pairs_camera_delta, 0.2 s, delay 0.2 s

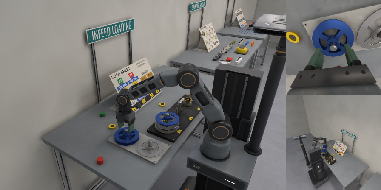R -92 176 1219, 2 88 47, 82 25 -51, 61. Base. Camera 824, -1 -88 -48

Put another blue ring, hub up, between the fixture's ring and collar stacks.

position x=+0 y=+12 z=+8 rotation rx=+0.0 ry=+0.0 rz=+0.1 | base forward=+0 left=+0 turn_left=+0.0
